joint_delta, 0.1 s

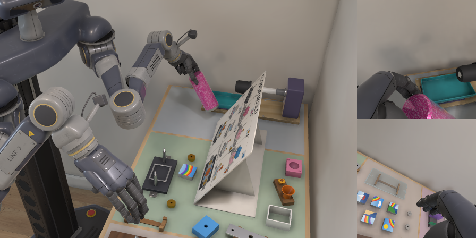R joints 52 94 -42 88 70 -106 27, 514 -295 347, 0 0 -100, 100 0 0, 96, tips 15 -12 123, 21 106 124, 4 106 125, -13 107 122, -28 104 102. L joints -34 84 76 131 -77 -71 28, 349 430 178, 55 3 -83, 37 -91 21, 49, tips 15 -15 124, 24 -79 125, 6 -78 125, -10 -42 56, -22 -42 51. Torso joints 560. Base. Camera 874 -720 1001, -36 69 -63, 89 47 0

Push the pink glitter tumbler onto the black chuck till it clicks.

L528504545550616506469485t502470493i499514498m500516496r500500500l501500500 B500500500
